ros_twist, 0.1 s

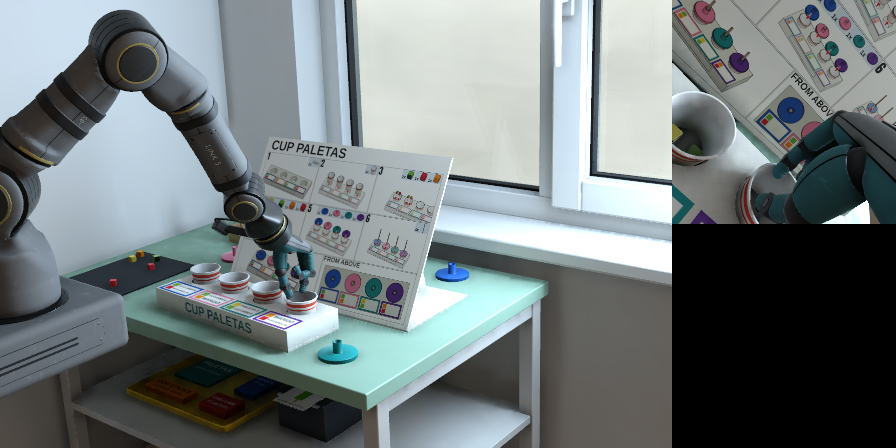R 507 -113 71, 0 0 -100, 100 -5 0, 9, tips 12 24 104, 13 54 106, 5 37 61. Base. Camera -589 -1165 640, 72 63 -29, 64 -76 -6

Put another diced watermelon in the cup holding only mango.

twist: {linear: {x: -0.004, y: 0.023, z: 0.074}, angular: {x: 0.00, y: 0.00, z: 0.13}}
gripper: {position: 0.010}
thumb: {thumb_x: 0.000, thumb_y: 0.000, thumb_z: 0.000}
index: {index_x: 0.001, index_y: 0.014, index_z: -0.005}
middle: {middle_x: 0.000, middle_y: 0.000, middle_z: 0.000}
cmd_vel: {linear: {x: 0.000, y: 0.000}, angular: {z: 0.00}}
